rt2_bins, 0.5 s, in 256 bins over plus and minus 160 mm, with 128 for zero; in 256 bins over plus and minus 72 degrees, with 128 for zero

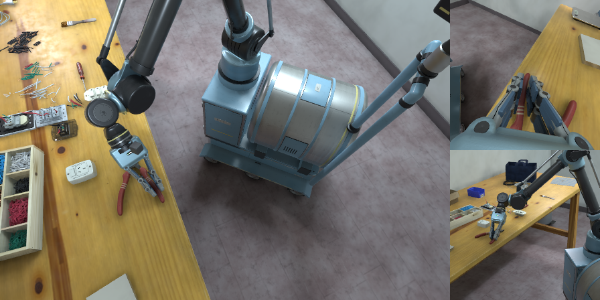R 295 686 35, -66 36 -66, 48 88 0, 15. Camera 54 829 762, 11 -42 -90, -93 -37 6

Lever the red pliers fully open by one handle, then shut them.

0 133 138 128 128 128 116 231
